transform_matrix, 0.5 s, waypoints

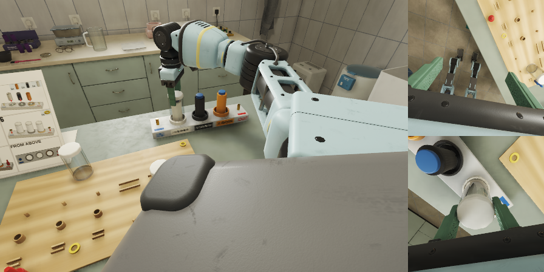R 452 -661 136, -1 0 -100, -16 99 0, 55. L 431 -34 318, 0 0 -100, 0 -100 0, 110. Base. Head -70 40. Camera 130 -80 502, 26 -72 -64, -94 -34 0
right matrix: -0.988 -0.156 -0.008 0.452 -0.156 0.988 -0.003 -0.661 0.009 -0.001 -1.000 0.136; gripper: 0.055
left matrix: 1.000 0.000 0.000 0.431 0.000 -1.000 0.001 -0.034 0.000 -0.001 -1.000 0.318; gripper: 0.110
base: 0.000 0.000 0.000
head: -1.221 0.695

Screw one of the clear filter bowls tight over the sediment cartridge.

right matrix: -0.696 -0.718 -0.011 0.452 -0.718 0.696 -0.004 -0.661 0.010 0.006 -1.000 0.137; gripper: 0.070
head: -1.220 0.696
